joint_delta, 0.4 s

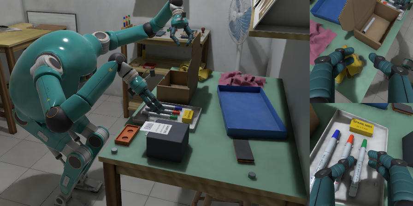R joints 80 68 -17 125 50 -97 123, 606 -245 43, 71 0 -70, 26 -93 26, 27, tips 0 -23 145, 12 21 147, -12 21 147. L joints 108 80 -29 93 108 -89 76, 589 214 186, 32 -56 -77, -87 -50 0, 30, tips 0 24 146, 12 -23 147, -12 -23 147. Torso joints 241. Base. Camera 895 -1217 548, -27 86 -43, 95 30 1

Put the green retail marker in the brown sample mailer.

R498499498500496502499493t500504500i500495500m500495500 L500500500500500500500501t500500500i500500500m500500500 B500500500
